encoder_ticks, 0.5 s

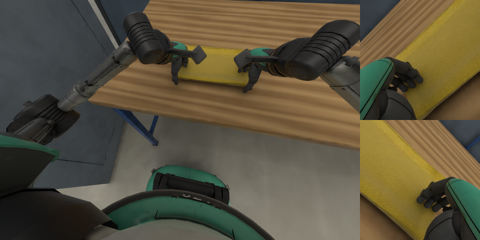R joints 58 48 -47 130 34 -86 52, 513 -119 25, 9 1 -100, 98 16 10, 66, tips 15 6 124, 21 87 126, 4 87 125, -13 87 122, -28 89 109. L joints 55 42 -44 130 30 -90 49, 511 100 25, 9 -2 -100, -98 16 -9, 66, tips 15 -6 125, 21 -87 126, 4 -87 125, -13 -87 121, -28 -89 109. Torso joints 137. Base. Head 12 50. Camera 186 16 347, 40 13 -91, 20 -98 -6
2713,2597,1515,3530,2438,1068,2635,66,15,6,124,21,87,126,4,87,125,-13,87,122,-28,89,109,2678,2524,1545,3522,2394,1022,2608,66,15,-6,125,21,-87,126,4,-87,125,-13,-87,121,-28,-89,109,137,0,0,2048,2185,2618

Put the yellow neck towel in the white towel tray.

2710,2598,1513,3528,2435,1073,2635,65,15,6,124,21,87,126,4,87,125,-13,87,122,-28,89,109,2672,2525,1542,3519,2388,1030,2608,66,15,-7,125,21,-87,126,4,-88,125,-13,-87,121,-28,-89,109,137,0,0,2048,2185,2617
